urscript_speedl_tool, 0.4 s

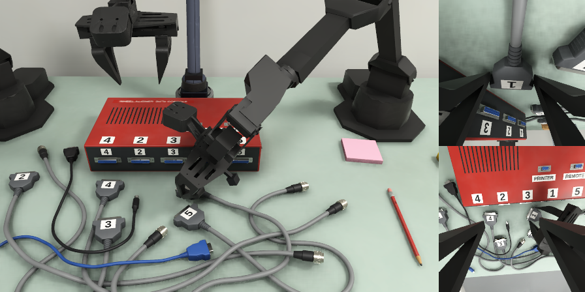R -135 266 559, 3 100 4, 100 -3 1, 66. L -50 462 506, -44 86 24, -49 0 -87, 52. Camera 480, 1 59 81, 100 -1 0

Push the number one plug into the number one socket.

speedl(in_tool([0.000, 0.000, 0.000, 0.00, 0.00, 0.00]), a=5) # right
rq_move(0) # right
speedl(in_tool([0.000, 0.001, 0.001, -0.01, 0.00, 0.00]), a=5) # left
rq_move(18) # left
